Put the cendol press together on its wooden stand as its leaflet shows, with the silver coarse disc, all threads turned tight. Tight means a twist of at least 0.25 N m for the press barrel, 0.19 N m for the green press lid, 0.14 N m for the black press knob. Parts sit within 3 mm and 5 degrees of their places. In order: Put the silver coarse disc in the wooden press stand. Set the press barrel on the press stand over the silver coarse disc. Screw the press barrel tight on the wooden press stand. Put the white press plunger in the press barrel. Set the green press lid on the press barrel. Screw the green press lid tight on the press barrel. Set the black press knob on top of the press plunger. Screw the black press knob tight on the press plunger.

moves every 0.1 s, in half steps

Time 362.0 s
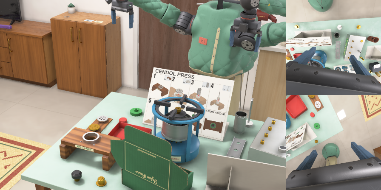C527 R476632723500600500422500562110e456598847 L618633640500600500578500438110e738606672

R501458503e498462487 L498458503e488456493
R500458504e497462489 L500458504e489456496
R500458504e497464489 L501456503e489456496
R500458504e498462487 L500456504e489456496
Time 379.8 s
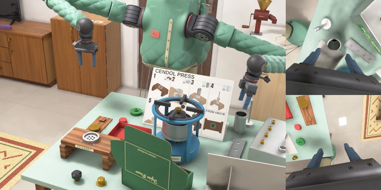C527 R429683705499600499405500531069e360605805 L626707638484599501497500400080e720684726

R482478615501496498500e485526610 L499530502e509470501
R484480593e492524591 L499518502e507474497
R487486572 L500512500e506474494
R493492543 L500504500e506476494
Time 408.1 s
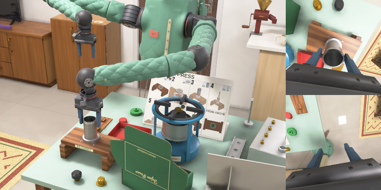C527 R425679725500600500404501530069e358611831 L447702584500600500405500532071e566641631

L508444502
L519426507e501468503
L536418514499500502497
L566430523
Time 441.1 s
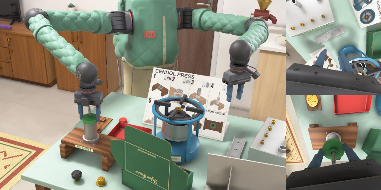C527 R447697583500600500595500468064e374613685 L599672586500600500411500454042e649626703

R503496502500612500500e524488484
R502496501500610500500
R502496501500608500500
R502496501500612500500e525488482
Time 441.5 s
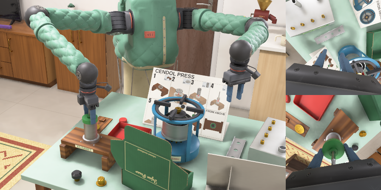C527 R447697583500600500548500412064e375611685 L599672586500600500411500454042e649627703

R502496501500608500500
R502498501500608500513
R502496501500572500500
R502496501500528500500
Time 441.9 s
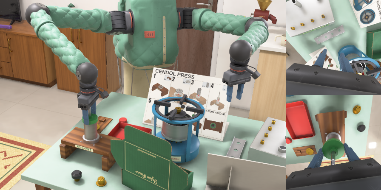C527 R447697583500600500468500405065e376608684 L599672586500600500411500454042e649626703

Re519502484
hold
hold
hold
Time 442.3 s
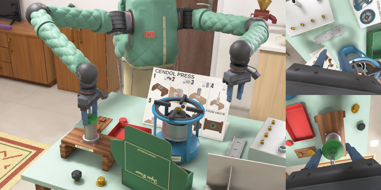C527 R447697583500600500466500406077e376607684 L599672586500600500411500454042e649626703

hold
hold
R501496503500454500500
R502496504500408500500e512518484
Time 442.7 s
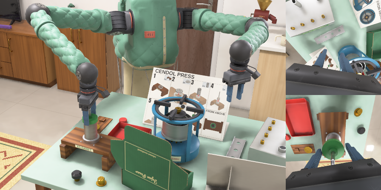C527 R447697583500600500489500401077e376608685 L599672586500600500411500454042e649626703

R500498504500390500500
R501494503500390500500e510522483
R501496503500394500500
R502496504500390500500e512516484
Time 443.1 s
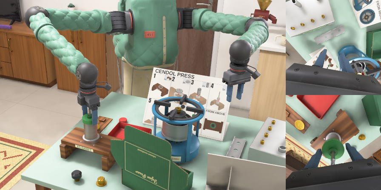C527 R447697583500600501565501424077e375611684 L599672586500600500411500454042e649626703

R501496503498390499500
R501494503498390499500e512516484
R501496503500390500500
R502496504500390500500
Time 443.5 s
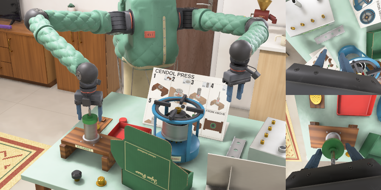C527 R447697583500600500600500499077e374614685 L599672586500600500411500454042e649626703

R500496504500392500500e511516486
R501496503500392500500
R502496504500392500500e515512483
R502496504500392500500
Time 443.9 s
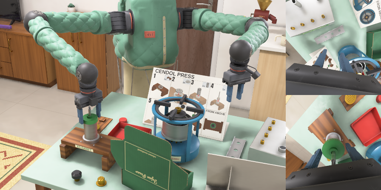C527 R447697583500600500569500573077e373617685 L599672586500600500411500454042e649626703

R501494503500392500500
R501496503500390500500e514514485
R501496503500392500500
R501494503500390500500e514510485
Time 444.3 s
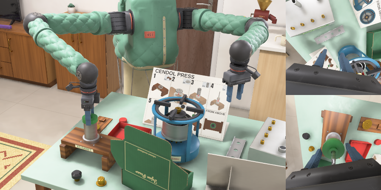C527 R447697583499600500492500600077e372619685 L599672586500600500411500454042e649627703

R501496503501402498460
R501496503500442500460
R501498503500482500460
hold
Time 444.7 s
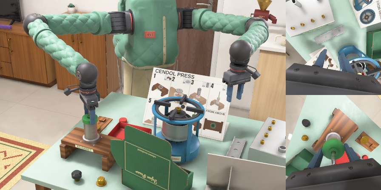C527 R447697583500600500457500590066e372620685 L599672586500600500411500454042e649626703

R502496504500500500490
R502496504500500500490
R502496504500500500490
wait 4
R502496504500546500500
R502498504500594500500e518496485
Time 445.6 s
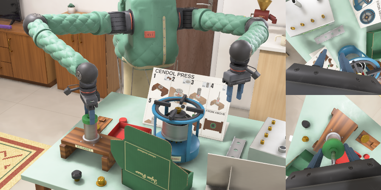C527 R447697583500600500469500595066e372620685 L599672586500600500411500454042e649626703

R502498504500612500500
R501498503500610500500e521490485
R501498503500608500500
R501498503500610500500
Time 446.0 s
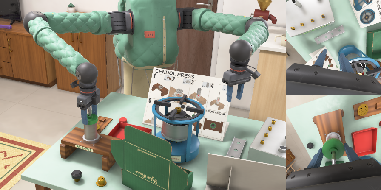C527 R447697583500600500550500586066e372617685 L599672586500600500411500454042e649627703

R502498501500612500500e518496485
R502498501499608502500
R502498501499608502500e522492483
R502498501500612500500
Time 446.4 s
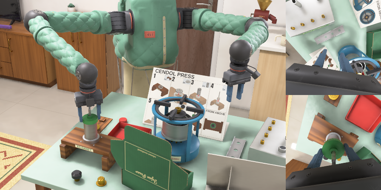C527 R447697583500600500595500531066e373615685 L599672586500600500411500454042e649626703

R501498503500612500500e522490483
R501498503499608502500
R501498503500608500500
R501498503500610500500e525490482
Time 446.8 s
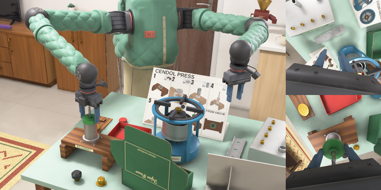C527 R447697583500600500580499440066e374613685 L599672586500600500411500454042e649626703

R501498503502608501500
R501498503502612501500
R501498503502610501500e525490482
R501498503502608501500
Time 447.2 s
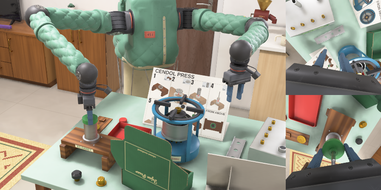C527 R447697583500600500508500400066e375610685 L599672586500600500411500454042e649627703

R501498503502598501511e527486481
R501498503502558501500
R501498503502520501500
hold
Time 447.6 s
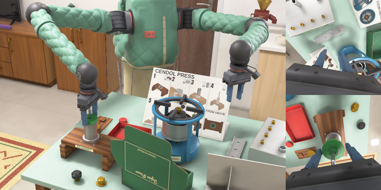C527 R447698583500600500463500407077e377607684 L599672585500600500411500454042e649626703

hold
hold
hold
R502494504500494500500
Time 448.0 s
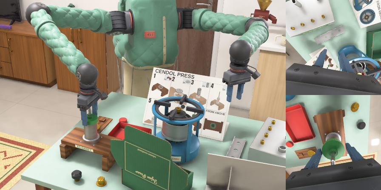C527 R447697583500600500463500407077e377607684 L599672586500600500411500454042e649626703

R501496503500458500500e503538483
R501496503500418500500
R498500503500400500500
R501494503500394500500
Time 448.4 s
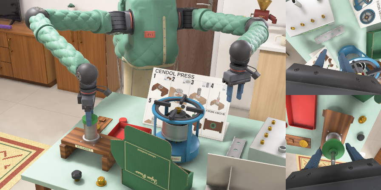C527 R447697583500600500514500401077e374613684 L599672585500600500411500454042e649626703

R501496503500392500500e512520484
R502496504498392499500
R502494504498388499500e515512483
R501496503500390500500
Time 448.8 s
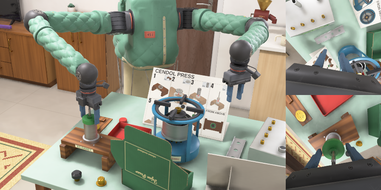C527 R447697583500600500582500443077e373616685 L599672586500600500411500454042e649626703

R501496503500390500500
R501498503500390500500e512518484
R501494503500392500500
R502494504500392500500e515512483
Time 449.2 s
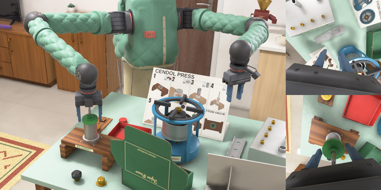C527 R447697583500600500597500525077e372618685 L599672585500600500411500454042e649626703

R502496504500392500500
R501496503500390500500e514512485
R501496503500390500500
R501496503500390500500e514512485
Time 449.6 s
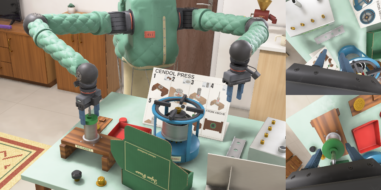C527 R447697583500600500547500588077e372620684 L599672586500600500411500454042e649626703

R501496503500392500500
R501494503501390498500e514512485
R501496503501396498460
R501496503500434500460
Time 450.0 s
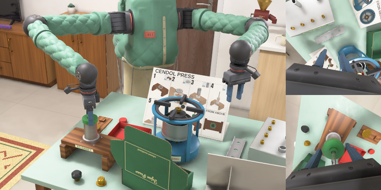C527 R447697583500600500468500595071e371622685 L599672586500600500411500454042e649626703

R502496504500474500460
R502496504500496500490
R502496504500500500490
R502496504500500500490
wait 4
R502498504500546500500e518496485
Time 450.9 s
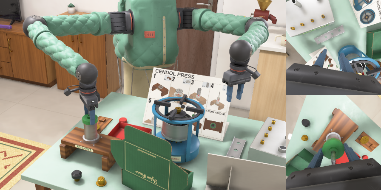C527 R447697583500600500457500590064e371623684 L599672586500600500411500454042e649626703

R502498504499594502500
R502498504499608502500
R502498504500608500500e518494485
R501498503498612499500
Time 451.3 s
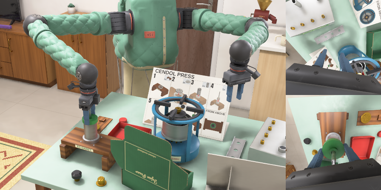C527 R447697583500600501531499595064e372620684 L599672586500600500411500454042e649627703

R501498503497612501500
R501498503499608502500e519496484
R501500503499608502500
R502500504499608502500e522490483
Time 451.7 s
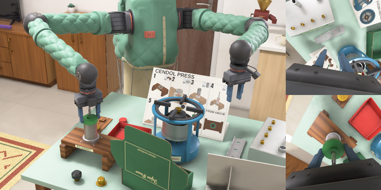C527 R447697583500600500586500550064e372619685 L599672586500600500411500454042e649626703

R501500503499610502500
R501502503499610502500
R501502503501610503500e522494483
R501504503502610501500
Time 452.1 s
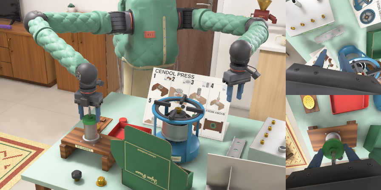C527 R447697583500600500595500469064e373617685 L599672586500600500411500454042e649627703

R501504503502604501500
R501506503502576501500
R501506503502546501500e513522482
R501506503502534501500
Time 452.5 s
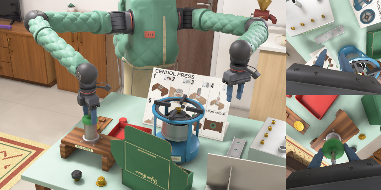C527 R447697583500600500553500415064e372617685 L599672586500600500411500454042e649627703

R501506503502532501500
R501506503502532501500
R501506503502530501500
R501506503502524501500
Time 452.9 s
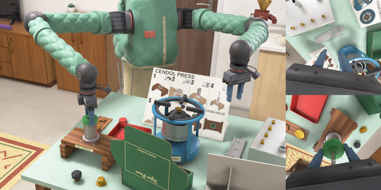C527 R447698583500600500532500405064e372618684 L599672586500600500411500454042e649627703

R501506503502516501500
R501506503502512501500
R501496503500498500500
hold
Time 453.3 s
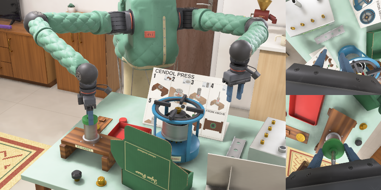C527 R447698583500600500526500403064e372618685 L599672586500600500411500454042e648627703

hold
hold
hold
R502496504500498500515
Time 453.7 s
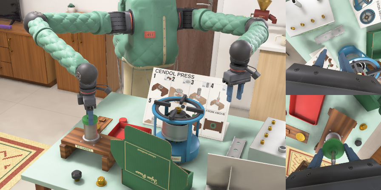C527 R447698583500600500526500404064e372618685 L599672586500600500411500454042e649626703

hold
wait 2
R501496503
hold
hold
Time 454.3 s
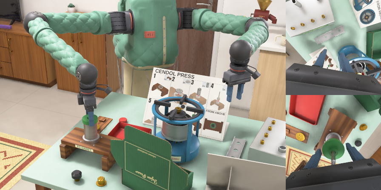C527 R447698583500600500527500404079e372618685 L599672586500600500411500454042e649626703

hold
hold
hold
R500496504
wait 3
R501492503
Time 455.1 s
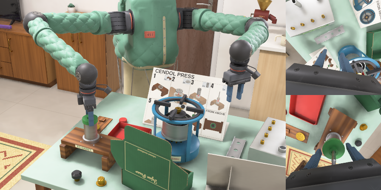C527 R447698583500600500527500404079e372618685 L599672586500600500411500454042e649626703

R501484503
R501462503
R501440503
R501416498500498500500
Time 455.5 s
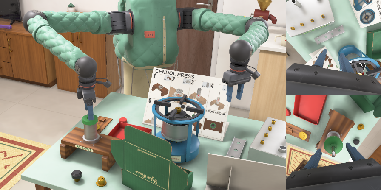C527 R447688583500600500527500404079e371616686 L599672586500600500411500454042e649626703

R500404493500490500500e524470487
R495420474499472502500
R490454454499454502496
R486500438500434500500
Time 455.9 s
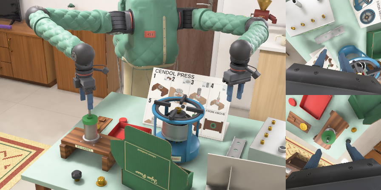C527 R446675577500600499546499411079e375611684 L599672586500600500411500454042e649626703

R482542429500420500493
R480566428499412502500e561540441
R482576433499410502500e561544445
R485580440497410501500e562552444
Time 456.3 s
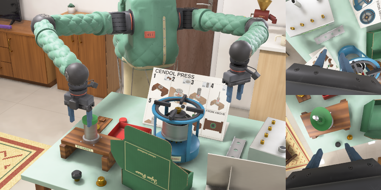C527 R441688561500600501590500457072e384618675 L599672585500600500411500454042e649626703

R485584440497410501500e567558442
R485586440497408501495e572566443
R487590443498408499500e576574443
R487592452499414502500e574576451
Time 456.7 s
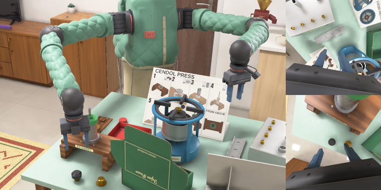C527 R438710546500600501594499533067e395629666 L599672586500600500411500454042e649626704

R491580469497432501500e565564457
R496566484497448501500e552554471
R497546493497470501500
R500528500498488499500
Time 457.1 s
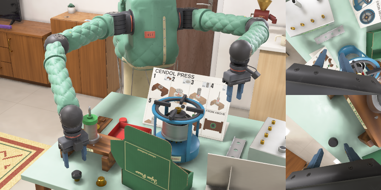C527 R437724542500600500578500562067e401638662 L599672586500600500411500454042e649626704

R501518503500496500500
R501512503
hold
R500500504
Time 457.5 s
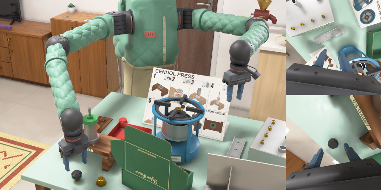C527 R437727542500600501578500563067e402640661 L599672585500600500411500454042e649626704

hold
hold
R501494503
hold
hold
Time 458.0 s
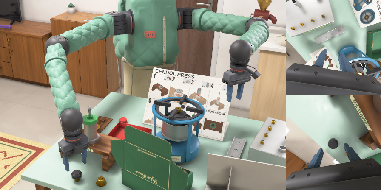C527 R437727542500600500578500563067e401640662 L599672586500600500411500454042e649626704

R501500503
R502506504
R502522504
R502538504
